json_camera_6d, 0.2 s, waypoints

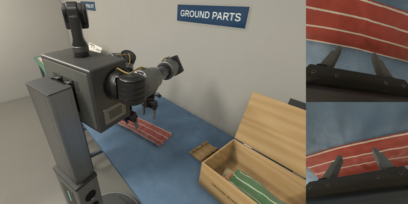R -31 93 1314, -6 92 40, 78 29 -55, 79. L -139 148 1226, 16 74 65, 79 30 -54, 79. Base. Camera 803, -1 -87 -49
{"right": {"position": [-0.031, 0.093, 1.314], "rotation": [0.617, -0.278, 0.736, 0.784, 0.292, -0.547], "gripper": 0.079}, "left": {"position": [-0.139, 0.148, 1.226], "rotation": [0.594, -0.602, 0.533, 0.788, 0.302, -0.537], "gripper": 0.079}, "base": [0.000, 0.000, 0.000]}

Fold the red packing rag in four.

{"right": {"position": [-0.038, 0.095, 1.322], "rotation": [0.619, -0.280, 0.734, 0.783, 0.294, -0.548], "gripper": 0.079}, "left": {"position": [-0.131, 0.155, 1.222], "rotation": [0.594, -0.602, 0.534, 0.788, 0.300, -0.538], "gripper": 0.079}, "base": [0.000, 0.000, 0.000]}
